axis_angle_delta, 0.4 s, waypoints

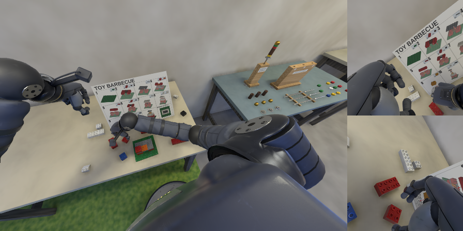R 524 8 63, 0 0 -100, 85 52 0, 51, tips 15 14 124, 23 80 126, 6 79 125, -10 40 66, -22 39 59. L 522 41 338, 0 0 -100, -97 26 0, 12, tips 18 -28 106, 17 -66 108, 6 -44 74, -10 -40 66, -22 -39 59. Base. Head -37 53. Camera 110 -44 662, 48 -36 -80, -60 -80 0

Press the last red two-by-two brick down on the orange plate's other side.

right position: 0.6 0.2 -0.9; rotation: 0.27 0.09 0.96 2.2; gripper: 5.1; thumb: 0.0 -0.1 0.0; index: 0.1 0.0 0.0; middle: 0.0 0.0 0.0; ring: 0.0 0.0 0.0; little: 0.0 0.0 0.0
left position: 0.0 -0.1 0.0; rotation: -0.05 1.00 0.05 0.2; gripper: 1.2; thumb: 0.0 0.0 0.0; index: 0.0 0.0 0.0; middle: 0.0 0.0 0.0; ring: 0.0 0.0 0.0; little: 0.0 0.0 -0.1
head: 0.1 -0.1
